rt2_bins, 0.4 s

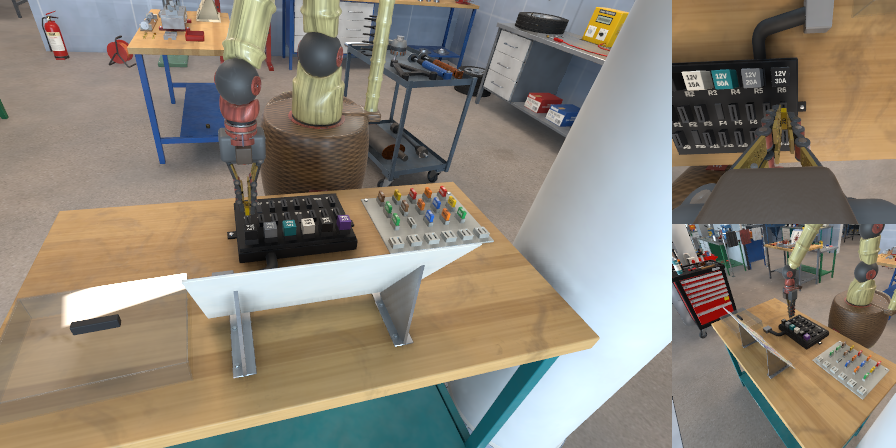R 448 -201 95, 1 0 -100, 13 -99 0, 8. Camera 1174 -133 606, -77 16 -61, 13 99 9

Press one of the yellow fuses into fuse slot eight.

0 129 129 122 128 128 128 255
